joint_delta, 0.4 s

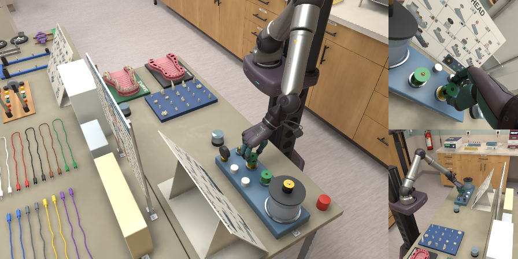R joints -83 43 -22 97 -45 33 98, 369 440 95, 7 -7 -100, 99 10 6, 21, tips 15 27 124, 24 65 125, 6 61 125, -10 43 56, -22 42 51. Torso joints 677. Base. Camera 793 1080 923, -23 -70 -67, -94 35 -5

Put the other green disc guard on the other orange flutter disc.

R495507497501497497507485t501507498i499494498m500500500r500499500l500500500 B500500500
